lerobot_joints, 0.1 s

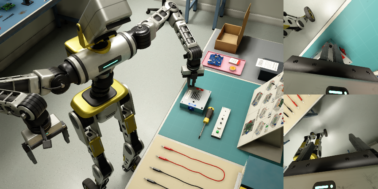R joints 10 111 13 112 118 -102 25, 310 -394 1199, 0 0 -100, 0 -100 0, 110. L joints 94 113 -118 130 72 -72 165, 214 430 906, 0 1 -100, 58 82 1, 15. Torso joints 472. Base. Camera 936 -515 2005, -54 45 -71, 65 76 -2
{"right_j1.pos": 10.0, "right_j2.pos": 110.9, "right_j3.pos": 12.7, "right_j4.pos": 111.9, "right_j5.pos": 118.4, "right_j6.pos": -102.3, "right_j7.pos": 25.5, "right_grip.pos": 100, "left_j1.pos": 93.5, "left_j2.pos": 112.9, "left_j3.pos": -118.2, "left_j4.pos": 129.5, "left_j5.pos": 72.0, "left_j6.pos": -72.0, "left_j7.pos": 164.7, "left_grip.pos": 13, "t1.pos": 471.5, "forward.pos": 0.0, "left.pos": 0.0, "turn_left.pos": 0.0}

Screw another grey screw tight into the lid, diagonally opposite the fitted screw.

{"right_j1.pos": 10.0, "right_j2.pos": 110.9, "right_j3.pos": 12.7, "right_j4.pos": 111.9, "right_j5.pos": 118.4, "right_j6.pos": -102.3, "right_j7.pos": 25.5, "right_grip.pos": 100, "left_j1.pos": 93.4, "left_j2.pos": 112.8, "left_j3.pos": -118.1, "left_j4.pos": 129.5, "left_j5.pos": 72.0, "left_j6.pos": -71.9, "left_j7.pos": 164.2, "left_grip.pos": 0, "t1.pos": 471.5, "forward.pos": 0.0, "left.pos": 0.0, "turn_left.pos": 0.0}
